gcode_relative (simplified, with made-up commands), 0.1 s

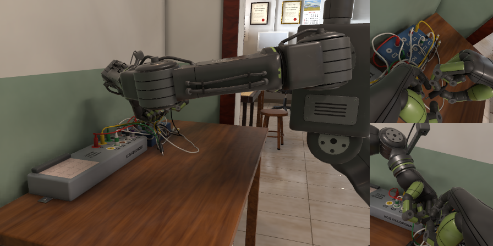R 496 -2 142, 27 51 -82, 93 8 36, 1, tips 17 34 107, 19 55 109, 7 45 63, -10 42 56, -22 42 51. L 486 6 126, -76 -41 -51, -64 61 46, 13, tips 18 -27 107, 18 -67 108, 7 -43 72, -10 -41 61, -22 -40 56. Base. Camera 33 881 333, 40 -89 -23, -91 -41 1

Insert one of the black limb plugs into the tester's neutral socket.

T1 G91 G1 X0.0 Y0.0 Z0.0 A0.0 B0.0 C0.0 S0.0
T2 M100 (ring) 0.0 -0.8 1.7
